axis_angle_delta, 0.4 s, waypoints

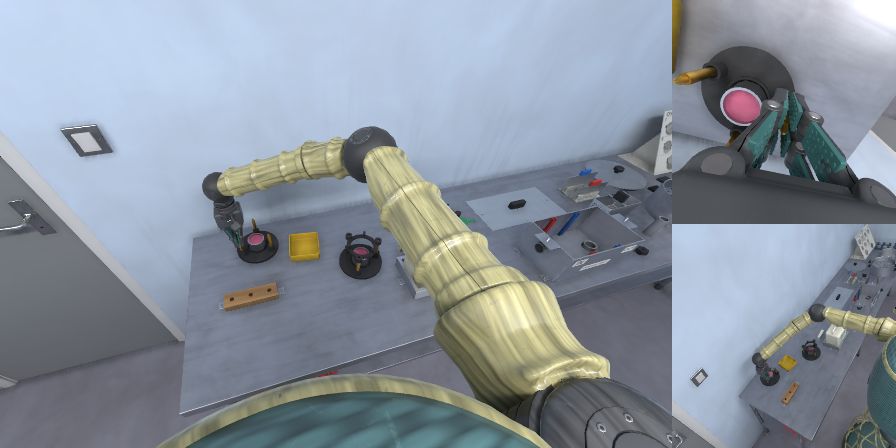R 865 74 96, 0 -1 -100, 4 100 -1, 5. Base. Head -20 46. Camera 127 -27 846, 66 -24 -71, -34 -94 0

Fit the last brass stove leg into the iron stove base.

position: -0.1 0.0 -2.1; rotation: 0.37 -0.90 0.24 0.2; gripper: 0.0
base: 0.0 0.0 0.0
